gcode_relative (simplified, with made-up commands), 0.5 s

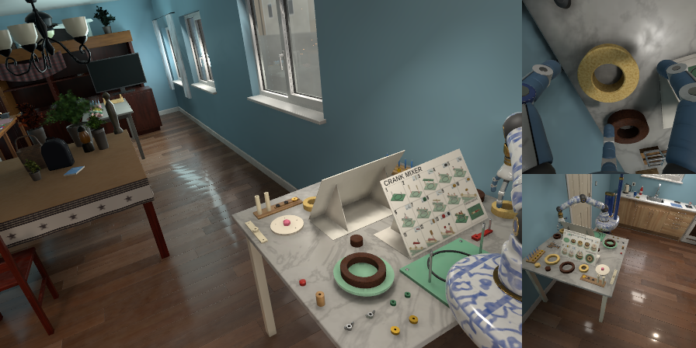R 413 -488 71, 1 0 -100, 74 67 1, 128, tips 0 -72 146, 62 36 147, -63 36 147. Base. Camera -301 820 876, 85 -33 -41, -43 -89 -16

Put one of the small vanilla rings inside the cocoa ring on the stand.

G91 G1 X-0.9 Y0.4 Z-37.3 A0.0 B0.0 C0.0 S91.4
M100 (thumb) 0.0 11.4 0.1
M100 (index) -15.8 -9.3 -0.1
M100 (middle) 16.2 -9.5 0.0
